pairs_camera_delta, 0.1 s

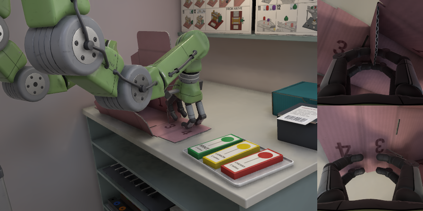R 78 52 1100, -5 85 52, -57 -45 69, 26, tips 18 -21 131, 18 21 130, -18 21 131, -18 -21 130. L -86 18 1305, 35 79 51, 85 -4 -53, 0, tips 19 9 131, 18 -5 132, -18 -3 127, -18 8 127. Base. Camera 1273, -12 -95 -29

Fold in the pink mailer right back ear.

R: position x=-27 y=-3 z=+23 rotation rx=-0.1 ry=-0.2 rz=+0.1 grip=+1 thumb thumb_x=+0 thumb_y=-1 thumb_z=+0 index index_x=+0 index_y=+0 index_z=+0 middle middle_x=+0 middle_y=+0 middle_z=+0 ring ring_x=+0 ring_y=+0 ring_z=+0 | L: position x=-1 y=+17 z=+0 rotation rx=+0.2 ry=+0.5 rz=-0.8 thumb thumb_x=+0 thumb_y=-12 thumb_z=-9 index index_x=+0 index_y=+20 index_z=-16 middle middle_x=+0 middle_y=+17 middle_z=-10 ring ring_x=+0 ring_y=-19 ring_z=-11 | base forward=+0 left=+0 turn_left=+0.0
